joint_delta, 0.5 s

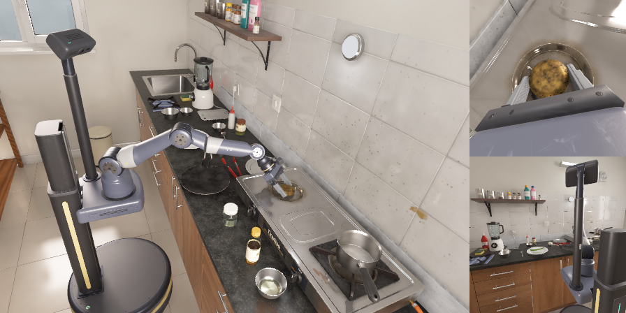R joints 25 67 27 -25 43 -145, 769 -396 102, 50 -55 -67, -74 -67 0, 77. Torso joints 487. Base. Camera 71 -1282 931, 37 77 -53, 92 -39 8

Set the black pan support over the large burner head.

R500502500499499501515 B500500500
